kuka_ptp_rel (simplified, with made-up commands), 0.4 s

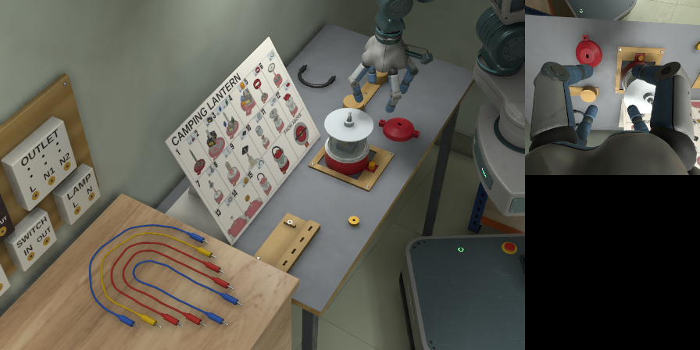R joints 74 -85 -2 122 -1 58 -3, 398 -100 174, 2 1 -100, 97 26 2, 91, tips 0 -55 157, 55 0 157, 0 55 157, -55 0 157. Torso joints 576. Base. Camera 673 1286 1370, 1 -68 -73, -100 2 -3

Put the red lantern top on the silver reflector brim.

PTP_REL {A1 6.53, A2 -1.27, A3 0.91, A4 14.81, A5 0.57, A6 -15.60, A7 -7.17}
GRIP(92.0)
